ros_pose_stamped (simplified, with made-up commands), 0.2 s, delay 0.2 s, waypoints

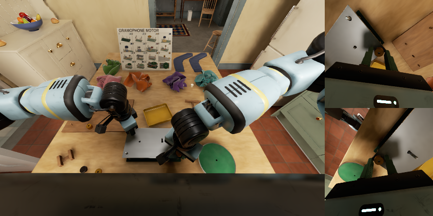R 299 -66 93, 0 -1 -100, 61 79 -1, 33. L 399 144 94, 1 1 -100, 79 62 1, 33. Base. Head 0 52. Camera 175 0 536, 62 0 -79, 0 -100 0
right_pose: {position: {x: 0.2991, y: -0.0656, z: 0.0927}, orientation: {x: 0.321, y: 0.947, z: -0.005, w: 0.000}}
right_gripper: {position: 0.0330}
left_pose: {position: {x: 0.3987, y: 0.1441, z: 0.0935}, orientation: {x: 0.438, y: 0.899, z: 0.005, w: 0.002}}
left_gripper: {position: 0.0327}
base: {forward: 0.0000, left: 0.0000, turn_left: 0.000}
head: {pan: 0.002, tilt: 0.907}

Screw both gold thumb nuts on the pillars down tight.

right_pose: {position: {x: 0.2989, y: -0.0654, z: 0.0931}, orientation: {x: -0.121, y: 0.993, z: -0.005, w: 0.002}}
left_pose: {position: {x: 0.3986, y: 0.1443, z: 0.0939}, orientation: {x: 0.009, y: 1.000, z: 0.004, w: 0.003}}
base: {forward: 0.0006, left: 0.0004, turn_left: 0.000}
head: {pan: 0.012, tilt: 0.895}
